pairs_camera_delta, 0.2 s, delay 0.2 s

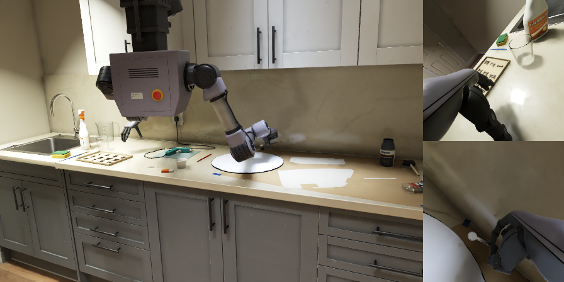R 334 17 1912, 33 75 57, 26 -65 71, 0, tips 16 36 108, 21 52 110, 5 45 62, -12 43 55, -28 40 51. L -504 -21 2136, 7 95 30, 84 -22 49, 96, tips 15 12 123, 26 -105 124, 5 -106 125, -16 -106 122, -40 -102 103. Base. Camera 536, -5 -97 -23

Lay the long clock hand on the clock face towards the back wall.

R: position x=-78 y=+12 z=-17 rotation rx=-4.2 ry=-7.0 rz=+1.2 grip=+1 thumb thumb_x=+1 thumb_y=+5 thumb_z=-3 index index_x=+0 index_y=-6 index_z=-3 middle middle_x=+0 middle_y=+0 middle_z=+1 ring ring_x=+0 ring_y=+0 ring_z=+0 little little_x=+0 little_y=+0 little_z=+0 | L: position x=+0 y=+0 z=+0 rotation rx=+0.1 ry=+0.0 rz=+0.1 | base forward=+0 left=+0 turn_left=+0.0
